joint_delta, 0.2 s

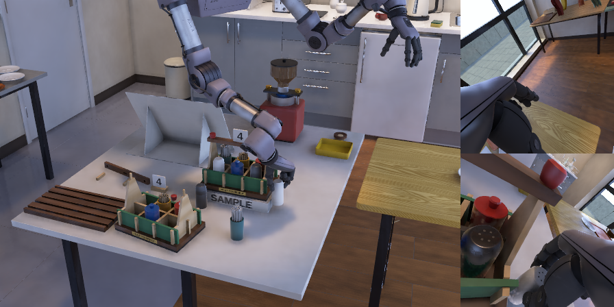R joints 16 -6 60 32 -75 -93, 445 -110 97, 0 0 -100, 7 100 0, 32, tips 15 22 125, 23 70 125, 5 69 125, -11 40 61, -27 38 56. L joints 31 21 103 34 -100 5, 573 328 478, -9 -16 -98, -98 16 7, 96, tips 15 12 123, 26 -105 124, 5 -106 125, -16 -106 122, -40 -102 103. Torso joints 678. Base. Camera 1451 -1248 966, -66 60 -44, 68 74 -1

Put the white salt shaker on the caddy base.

R495518594509411536485t501516496i499493499m500493498r500501498l500500498 L500499500499500500500 B500500500
